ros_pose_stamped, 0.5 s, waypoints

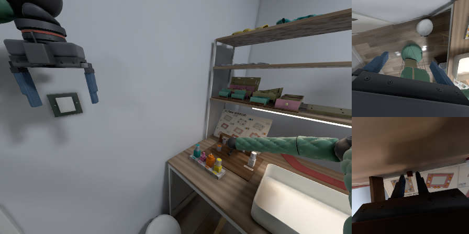R 799 -780 29, 32 -75 -57, 92 40 -1, 28. L 499 152 563, 0 0 -100, 0 -100 0, 110. Base. Camera 151 -29 625, 90 -26 -35, -27 -96 0
right_pose: {position: {x: 0.7985, y: -0.7804, z: 0.0290}, orientation: {x: 0.484, y: 0.743, z: -0.255, w: 0.385}}
right_gripper: {position: 0.0280}
left_pose: {position: {x: 0.4985, y: 0.1522, z: 0.5628}, orientation: {x: -1.000, y: 0.000, z: 0.001, w: 0.001}}
left_gripper: {position: 0.1100}
base: {forward: 0.0000, left: 0.0000, turn_left: 0.000}

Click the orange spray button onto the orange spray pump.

right_pose: {position: {x: 0.8002, y: -0.7854, z: 0.0256}, orientation: {x: 0.486, y: 0.743, z: -0.253, w: 0.384}}
right_gripper: {position: 0.0080}
left_pose: {position: {x: 0.4980, y: 0.1524, z: 0.5629}, orientation: {x: -1.000, y: 0.000, z: 0.000, w: 0.001}}
base: {forward: 0.0001, left: 0.0000, turn_left: 0.001}
